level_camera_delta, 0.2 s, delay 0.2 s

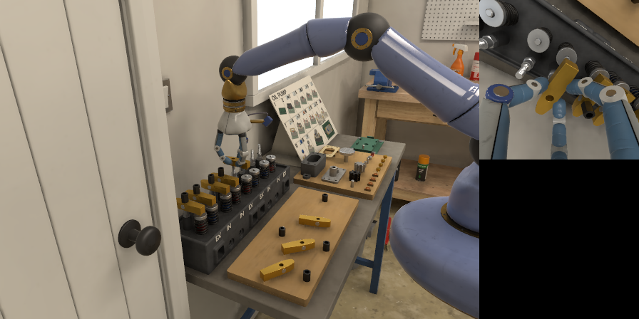R -27 416 948, -2 100 3, -49 1 -87, 23, tips 0 -23 146, 15 9 145, -16 9 145. Base. Camera 594, -1 40 92, 100 3 0

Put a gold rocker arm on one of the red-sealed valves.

R500523500500500500485t500516493i497490497m503490497 B500500500
